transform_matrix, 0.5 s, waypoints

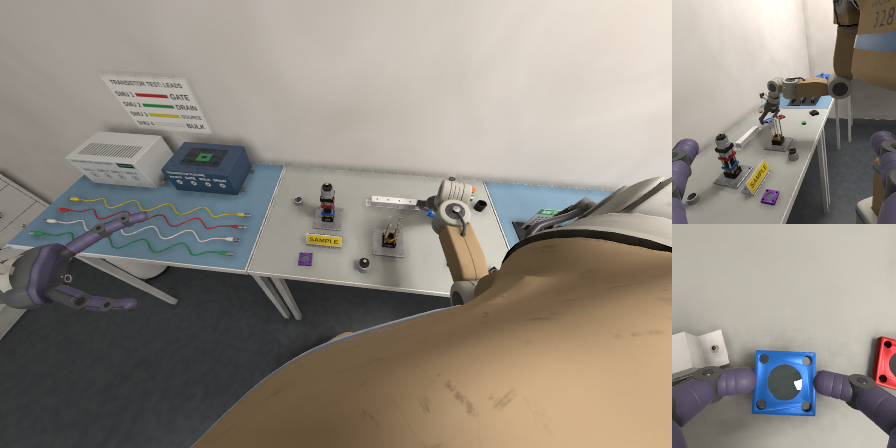R 331 -584 27, 28 -42 -87, -84 -55 0, 38, tips 0 -27 130, 0 27 130. L 376 159 332, -23 -97 -7, -96 24 -12, 126, tips 0 75 146, 0 -74 147. Base. Camera 78 -36 646, 50 -29 -81, -50 -87 0
right matrix: 0.471 -0.838 0.275 0.331 -0.725 -0.546 -0.420 -0.584 0.502 -0.002 -0.865 0.027; gripper: 0.038; thumb: 0.000 -0.027 0.130; index: 0.000 0.027 0.130
left matrix: -0.132 -0.965 -0.228 0.376 -0.040 0.235 -0.971 0.159 0.990 -0.120 -0.069 0.332; gripper: 0.126; thumb: 0.000 0.075 0.146; index: 0.000 -0.074 0.147
base: 0.000 0.000 0.000

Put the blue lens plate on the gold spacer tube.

right matrix: 0.546 -0.774 0.320 0.329 -0.668 -0.633 -0.391 -0.524 0.505 0.000 -0.863 0.108; gripper: 0.023; thumb: 0.000 -0.025 0.129; index: 0.000 0.023 0.129
left matrix: -0.132 -0.965 -0.228 0.376 -0.040 0.235 -0.971 0.159 0.990 -0.119 -0.069 0.332
